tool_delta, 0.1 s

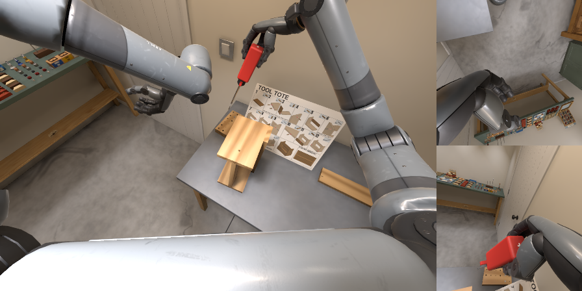R 108 301 519, -32 94 -12, -54 -8 84, 35, tips 7 20 122, 26 71 124, 6 72 124, -14 43 56. L -247 346 382, -100 0 6, 0 -100 -1, 40, tips 17 -19 124, 26 -75 125, 6 -75 124, -15 -76 121. Base. Head -2 58. Camera 782, 0 85 53, 100 0 0

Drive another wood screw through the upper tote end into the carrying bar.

R512475468501509488485t509541485i498478493m500478489r500500501 L500500500500500500501t501500500i500501500m500500500r500500500 B500500500
